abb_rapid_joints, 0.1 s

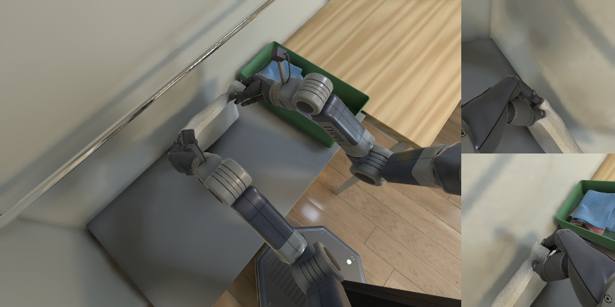R joints 17 29 -27 103 5 -77 104, 609 -138 198, 61 64 -47, 50 -77 -39, 0, tips 16 44 122, 21 59 125, 4 58 125, -12 54 122, -27 56 109. L joints -53 38 43 98 -26 -71 87, 610 38 200, 61 -64 -47, -51 -77 39, 0, tips 14 -38 125, 22 -51 126, 4 -51 126, -12 -47 122, -27 -49 109. Torso joints 560. Camera 315 171 775, 28 -28 -92, -74 -67 -3
T_ROB_R: MoveAbsJ [16.6,29.0,-27.2,103.1,4.5,-76.9,103.9], vmax, fine, tool0;
T_ROB_R: g_MoveTo 0.0;
T_ROB_R: Set_thumb [15.7,43.9,121.8];
T_ROB_R: Set_index [21.0,58.9,125.1];
T_ROB_R: Set_middle [4.5,57.9,124.7];
T_ROB_R: Set_ring [-12.3,53.9,122.0];
T_ROB_R: Set_little [-27.4,56.2,109.3];
T_ROB_L: MoveAbsJ [-52.5,37.5,43.5,97.7,-25.6,-70.7,87.1], vmax, fine, tool0;
T_ROB_L: g_MoveTo 0.0;
T_ROB_L: Set_thumb [13.8,-38.2,125.4];
T_ROB_L: Set_index [22.4,-51.2,126.0];
T_ROB_L: Set_middle [3.8,-50.5,126.1];
T_ROB_L: Set_ring [-12.4,-47.3,122.0];
T_ROB_L: Set_little [-27.2,-48.7,109.4];
Set_torso [559.9];

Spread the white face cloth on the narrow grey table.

T_ROB_R: MoveAbsJ [16.8,26.7,-27.5,105.4,4.2,-81.1,103.3], vmax, fine, tool0;
T_ROB_R: g_MoveTo 0.4;
T_ROB_R: Set_thumb [16.5,52.4,118.5];
T_ROB_R: Set_index [20.9,51.3,122.7];
T_ROB_R: Set_middle [4.7,54.7,123.3];
T_ROB_R: Set_ring [-12.3,53.8,122.0];
T_ROB_L: MoveAbsJ [-54.7,35.7,44.1,99.7,-26.5,-75.2,88.6], vmax, fine, tool0;
T_ROB_L: Set_thumb [16.6,-59.8,117.6];
T_ROB_L: Set_index [19.9,-40.1,121.7];
T_ROB_L: Set_middle [4.8,-44.6,123.3];
T_ROB_L: Set_ring [-12.4,-47.2,122.0];
T_ROB_L: Set_little [-27.5,-49.4,109.4];
